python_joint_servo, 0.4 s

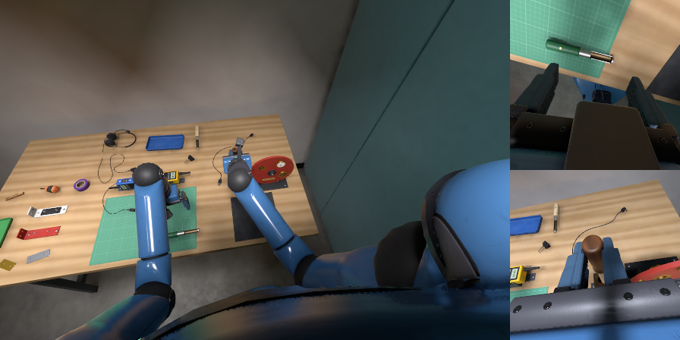R joints -22 5 105 -30 -57 -147, 626 -99 1063, 87 -11 -49, -12 -99 0, 23. L joints -6 13 101 0 -114 6, 501 172 982, 0 0 -100, 0 -100 0, 94. Torso joints 791. Base. Camera 99 -21 1706, 55 -16 -82, -29 -96 0
right.servo_j([-0.379, 0.089, 1.836, -0.523, -0.992, -2.568])
right.gripper.move(0.023)
left.servo_j([-0.103, 0.227, 1.761, 0.000, -1.988, 0.103])
left.gripper.move(0.094)
torso.move(0.791)
base.move(0.000, 0.000, 0.000)

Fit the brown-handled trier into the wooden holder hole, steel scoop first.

right.servo_j([-0.390, 0.131, 1.701, -0.569, -0.929, -2.492])
right.gripper.move(0.015)
left.servo_j([-0.103, 0.226, 1.764, 0.000, -1.989, 0.103])
